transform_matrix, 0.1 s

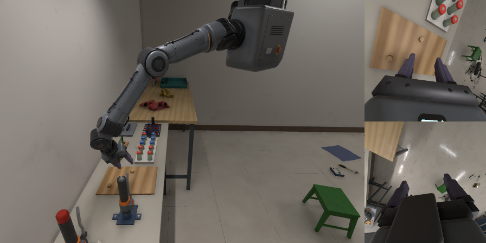R 448 -431 1351, 0 0 -100, 0 -100 0, 94. L 180 688 905, 11 -46 -88, -49 -79 35, 52. Base. Camera -512 975 1487, 65 -61 -45, -67 -74 3
right matrix: 1.000 0.000 0.000 0.448 0.000 -1.000 0.000 -0.431 0.000 0.000 -1.000 1.351; gripper: 0.094
left matrix: 0.862 -0.494 0.114 0.180 -0.394 -0.795 -0.462 0.688 0.318 0.353 -0.880 0.905; gripper: 0.052
base: 0.000 0.000 0.000

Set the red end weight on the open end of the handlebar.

left matrix: 0.941 -0.332 0.069 0.145 -0.296 -0.903 -0.310 0.721 0.165 0.272 -0.948 0.873; gripper: 0.055
